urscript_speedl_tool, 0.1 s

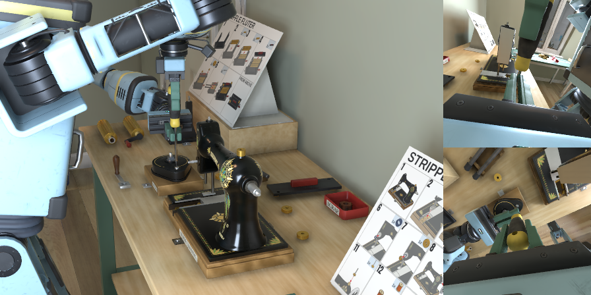R -115 467 1549, -1 100 0, 7 0 -100, 33. L -118 553 1553, 22 6 -97, -98 0 -22, 6. Base. Camera 696, 0 35 94, 100 0 0

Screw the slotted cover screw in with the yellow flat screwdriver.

speedl(in_tool([0.000, 0.000, 0.000, -0.01, -0.02, 2.09]), a=5) # right
rq_move(202) # right
speedl(in_tool([0.000, 0.000, 0.000, 0.00, 0.00, 0.00]), a=5) # left
rq_move(239) # left
set_base([0.000, 0.000, 0.00])
